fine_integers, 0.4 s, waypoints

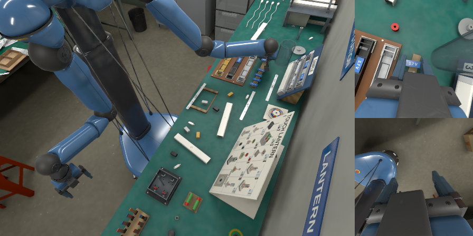R 167 -483 68, 1 -5 -100, 0 -100 5, 94. L 470 657 38, -16 57 -81, 96 27 0, 40. Base. Camera 727 -350 908, -41 37 -83, 78 61 -12
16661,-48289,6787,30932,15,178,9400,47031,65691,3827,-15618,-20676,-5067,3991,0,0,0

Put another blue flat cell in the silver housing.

16661,-48281,6788,30934,15,180,9400,46078,64864,5377,-18543,-18643,-6012,3190,11,14,-1
